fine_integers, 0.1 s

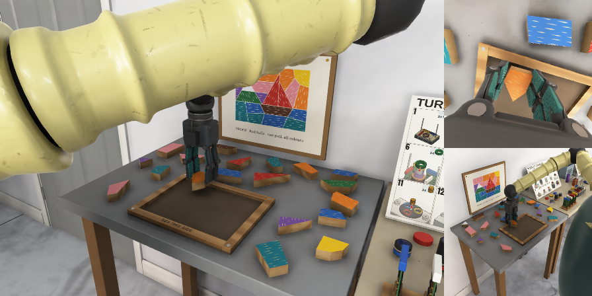R 679 -155 56, 0 1 -100, -4 -100 -1, 47. Base. Camera 0 -597 455, 81 45 -38, 48 -87 -1
67871,-15513,5645,-31357,587,-29,4713,0,0,0

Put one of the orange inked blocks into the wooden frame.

67894,-15561,5459,-31360,593,-26,4197,14,0,-1
